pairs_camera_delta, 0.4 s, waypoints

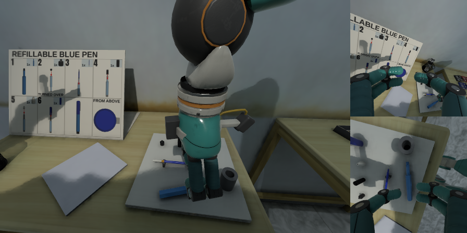R 32 111 245, 0 85 53, 17 53 -83, 26, tips 0 -22 130, 12 22 131, -12 21 131. L -330 -156 200, 39 5 92, 89 -28 -36, 20, tips 0 19 130, 12 -18 130, -12 -18 130. Base. Head 6 32. Camera 296, 0 -85 -52

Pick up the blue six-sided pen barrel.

R: position x=-3 y=+55 z=+32 rotation rx=-0.1 ry=-0.5 rz=-0.6 grip=-1 thumb thumb_x=+0 thumb_y=+0 thumb_z=-1 index index_x=+0 index_y=+0 index_z=-1 middle middle_x=+0 middle_y=+0 middle_z=+0 | L: position x=+0 y=+0 z=+0 grip=+1 thumb thumb_x=+0 thumb_y=+0 thumb_z=+0 index index_x=+0 index_y=+0 index_z=+0 middle middle_x=+0 middle_y=+0 middle_z=+0
